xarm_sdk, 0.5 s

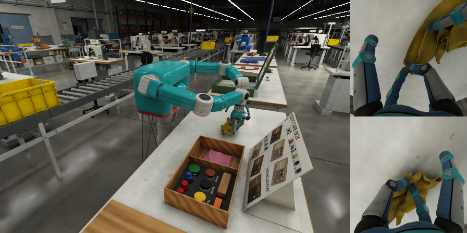R 516 -35 61, 0 1 -100, -100 6 0, 0, tips 0 -7 124, 76 0 122, 0 6 125, -78 0 121. L 504 125 95, 1 0 -100, -3 -100 0, 0, tips 0 5 123, 75 0 122, 0 -8 123, -76 0 121. Base. Camera 555 -1097 616, -35 83 -43, 92 39 -1
right.set_servo_cartesian([516.3, -34.6, 61.3, 179.8, 0.5, -93.3])
right.set_gripper_position(0)
right.move_thumb(0.0, -7.4, 124.4)
right.move_index(75.6, 0.0, 121.7)
right.move_middle(0.0, 6.0, 124.9)
right.move_ring(-78.1, 0.0, 121.0)
left.set_servo_cartesian([503.7, 125.0, 95.1, -179.8, -0.5, -1.4])
left.set_gripper_position(0)
left.move_thumb(0.0, 4.8, 122.6)
left.move_index(75.0, 0.0, 121.9)
left.move_middle(0.0, -8.0, 123.0)
left.move_ring(-75.6, 0.0, 121.5)
base.move(0.0, 0.0, 0.0)

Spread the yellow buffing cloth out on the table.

right.set_servo_cartesian([497.1, -30.5, 117.9, 180.0, 0.2, -91.5])
right.move_thumb(0.0, 7.7, 115.7)
right.move_index(75.3, 0.0, 121.9)
right.move_middle(0.0, -14.6, 111.8)
right.move_ring(-75.7, 0.0, 121.8)
left.set_servo_cartesian([484.4, 141.7, 151.3, -179.8, -0.4, -0.5])
left.move_thumb(0.0, -5.4, 116.4)
left.move_index(75.9, 0.0, 121.5)
left.move_middle(0.0, 8.5, 113.0)
left.move_ring(-75.2, 0.0, 121.6)
base.move(-0.1, 0.0, 0.0)
